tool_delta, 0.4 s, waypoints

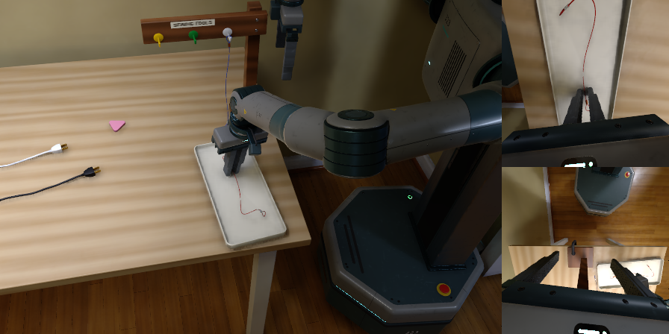R 122 760 1055, 0 100 0, 7 0 -100, 128. L -4 967 848, -14 99 10, -89 -8 -44, 14. Camera 987, 4 75 66, 100 -5 0

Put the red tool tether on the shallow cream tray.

R500500500500500500500 L500500499500500500515
